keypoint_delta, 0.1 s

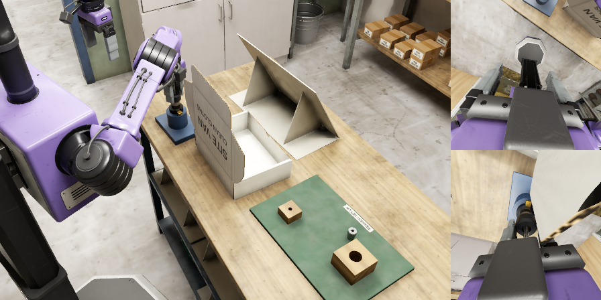R -189 908 1207, 0 100 0, -54 0 -84, 43. L -357 649 1085, 0 100 0, 73 0 -69, 94. Base. Camera 1056, -1 70 72, 100 2 0

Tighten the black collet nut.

R500500501495500493506501509 L500500501 B500500500
